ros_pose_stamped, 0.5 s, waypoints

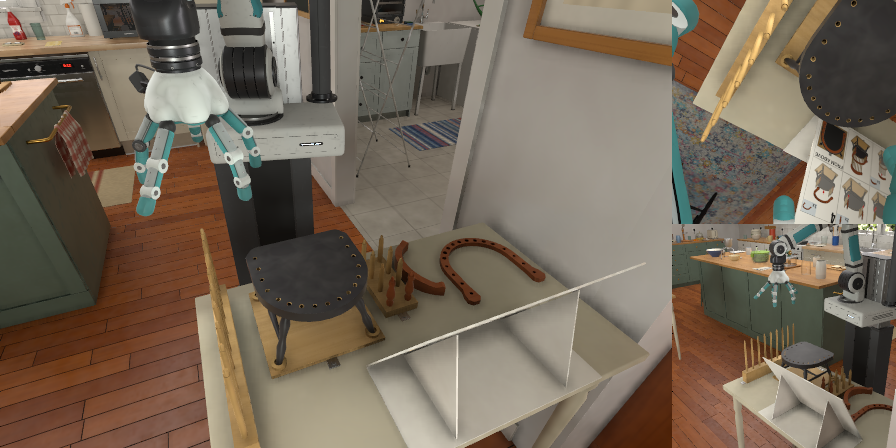R 487 -55 410, 0 0 -100, 12 99 0, 153, tips 0 -84 147, 113 -37 129, 50 68 147, -50 68 147, -113 -37 129. Base. Camera 996 66 662, -81 12 -58, 15 99 0
pose: {position: {x: 0.4867, y: -0.0554, z: 0.4104}, orientation: {x: -0.059, y: -0.998, z: 0.002, w: 0.001}}
gripper: {position: 0.1526}
thumb: {thumb_x: 0.0000, thumb_y: -0.0844, thumb_z: 0.1468}
index: {index_x: 0.1129, index_y: -0.0368, index_z: 0.1291}
middle: {middle_x: 0.0496, middle_y: 0.0681, middle_z: 0.1470}
ring: {ring_x: -0.0496, ring_y: 0.0681, ring_z: 0.1470}
little: {little_x: -0.1129, little_y: -0.0368, little_z: 0.1291}
base: {forward: 0.0000, left: 0.0000, turn_left: 0.000}

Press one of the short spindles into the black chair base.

pose: {position: {x: 0.4626, y: 0.0259, z: 0.3617}, orientation: {x: -0.335, y: -0.942, z: 0.001, w: 0.000}}
gripper: {position: 0.1183}
thumb: {thumb_x: 0.0000, thumb_y: -0.0701, thumb_z: 0.1470}
index: {index_x: 0.1129, index_y: -0.0369, index_z: 0.1293}
middle: {middle_x: 0.0380, middle_y: 0.0516, middle_z: 0.1470}
ring: {ring_x: -0.0380, ring_y: 0.0516, ring_z: 0.1470}
little: {little_x: -0.1129, little_y: -0.0369, little_z: 0.1293}
